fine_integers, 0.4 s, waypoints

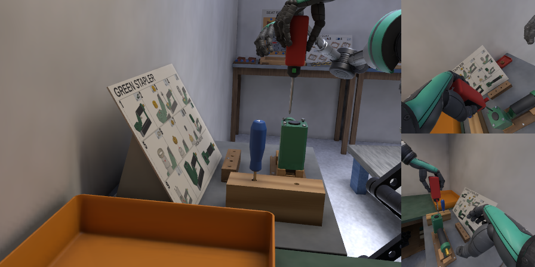R 422 -221 1094, -1 63 -78, 88 37 29, 74, tips 15 2 124, 21 91 126, 4 91 126, -13 92 121, -27 90 109. L 477 40 1139, 15 -4 -99, -93 33 -15, 36, tips 15 -19 124, 21 -70 125, 4 -69 126, -13 -61 121, -28 -66 110. Base. Camera 805 917 1186, -13 -95 -27, -99 13 2
42224,-22076,109450,-13723,-22914,-8091,7442,1474,188,12448,2095,9112,12592,368,9146,12575,-1281,9201,12144,-2702,9042,10870,47679,3998,113877,-17510,24827,-1766,3605,1497,-1856,12442,2113,-6995,12511,404,-6925,12561,-1254,-6054,12074,-2770,-6612,10955,0,0,0

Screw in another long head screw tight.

42150,-22089,109465,-13723,-22917,-8092,7404,1480,196,12450,2092,9130,12590,370,9131,12574,-1279,9212,12142,-2808,9313,10819,47979,3197,113824,-16374,25641,-1802,2095,1959,-6238,10719,2083,-5446,12099,481,-4755,11711,-1244,-6325,12158,-2761,-6599,10953,2,2,0
